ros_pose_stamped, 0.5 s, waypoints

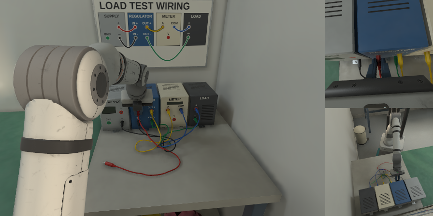R 707 170 97, 45 22 -87, 44 -90 0, 10. Base. Camera 54 -167 480, 84 30 -45, 34 -94 1
pose: {position: {x: 0.7072, y: 0.1702, z: 0.0967}, orientation: {x: -0.941, y: -0.217, z: -0.251, w: 0.060}}
gripper: {position: 0.0105}
base: {forward: 0.0000, left: 0.0000, turn_left: 0.000}

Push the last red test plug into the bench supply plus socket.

pose: {position: {x: 0.7057, y: 0.1689, z: 0.0974}, orientation: {x: -0.942, y: -0.214, z: -0.251, w: 0.059}}
gripper: {position: 0.0225}
base: {forward: -0.0002, left: 0.0000, turn_left: 0.000}
